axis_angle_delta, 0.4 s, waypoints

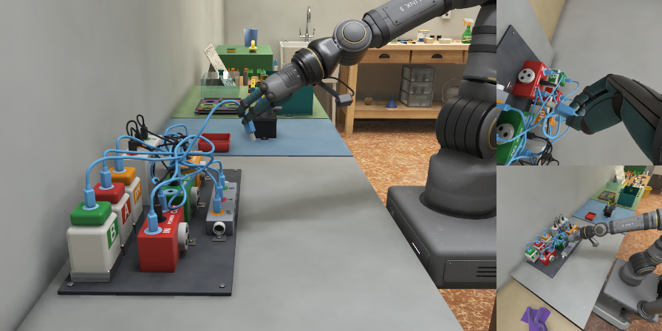R 479 70 226, 67 -29 -68, 53 83 16, 7, tips 11 27 104, 19 48 105, 3 46 105. Base. Camera 476 863 415, 0 -94 -33, -100 0 0

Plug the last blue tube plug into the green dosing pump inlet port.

position: 7.0 -3.4 1.3; rotation: -0.74 -0.44 -0.50 29.3; gripper: 0.0; thumb: 0.3 1.6 -0.5; index: -0.1 -1.0 -0.4; middle: 0.0 -0.5 -0.2
